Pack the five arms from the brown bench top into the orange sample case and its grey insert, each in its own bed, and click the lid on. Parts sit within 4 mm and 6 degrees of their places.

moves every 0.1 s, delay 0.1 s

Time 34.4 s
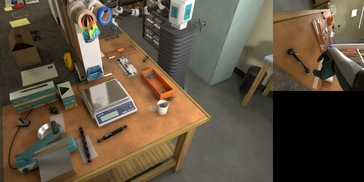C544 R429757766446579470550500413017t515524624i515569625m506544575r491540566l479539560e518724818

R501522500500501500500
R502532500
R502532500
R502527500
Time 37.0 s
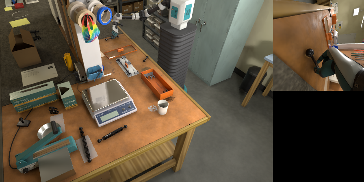C544 R429777766446579470549500413003t515534625i515561625m506544575r491540566l479539560e519730813

Rt500505500i501495500
Rt500501499i500498499
Rt500505498i500494498m500500498r500500498l500500498
Rt501506498m500500497r500500497l500500497
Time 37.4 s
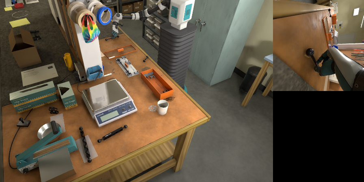C544 R429777766446579470549500413000t515536624i516558625m506544574r491540566l479539560e519730813

hold
Rm500500497r500500497l500500497
Ri501495498m500500497r500500497
Rt500506498m500500497l500501498
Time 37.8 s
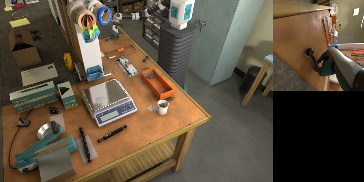C544 R429777766446579470549500413000t515537624i516558625m506544571r491540563l479539556e519731813

hold
Rm500500497r499501498l500501499
hold
hold
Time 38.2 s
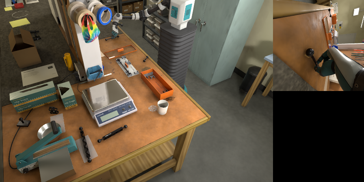C544 R429777766446579470549500413000t515537624i516558625m506544567r490541560l478540554e519731813

hold
hold
R502482499
R501466500
R500454504500503500500
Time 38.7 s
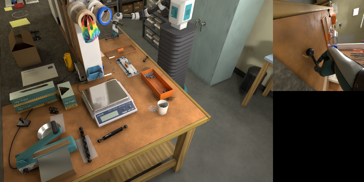C544 R429771766446579470549500413000t515537624i516558625m506544567r490541560l478540554e519729815

R500454508500508500500
R498464513500513500500
R497477516500517500500
R496485518500519500500
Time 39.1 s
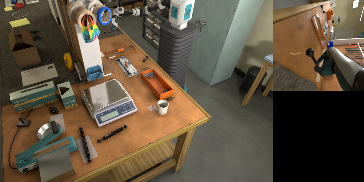C544 R428757771442579480534500406000t515537624i516558625m506544567r490541560l478540554e521723825

R496487518500519500500
R495488518500519501500
R495488518500519501500
R495488518500519501500
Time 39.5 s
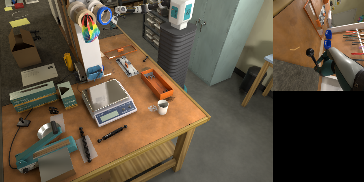C544 R425752780439579496507500400000t515537624i516558625m506544567r490541560l478540554e525718835

R495488518500520500500
R495488517500520500500
R495488517500519500500
R495488518500519501500
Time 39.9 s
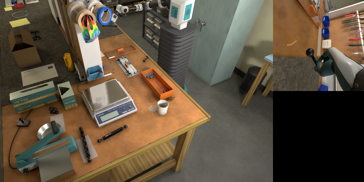C544 R423748788440579513479500402000t515537624i516558625m506544567r490541560l478540554e527714840

R495489516500518501500
R497492510500512501500
hold
hold
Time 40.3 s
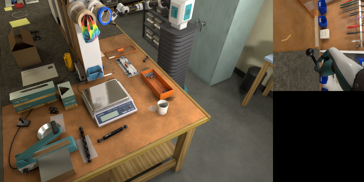C544 R421745793443579523463500407000t515537624i516558625m506544567r490541560l478540554e527713841

hold
hold
hold
R501499499
